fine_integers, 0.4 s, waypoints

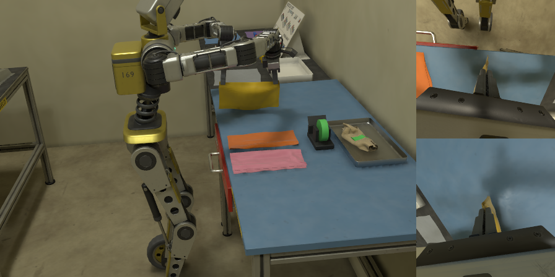R 521 87 1026, 13 22 -97, -16 -96 -24, 2. L 303 125 1028, -10 3 -99, 16 99 1, 2. Base. Camera 122 -1800 1713, 5 90 -44, 99 -8 -6
52064,8690,102643,-28899,2598,-1692,226,30285,12546,102822,-2441,-30308,-273,223,0,0,0

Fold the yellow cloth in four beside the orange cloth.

52376,8768,102345,-28583,985,-2010,0,29950,10207,102473,-752,-30372,-90,0,2,-1,-2
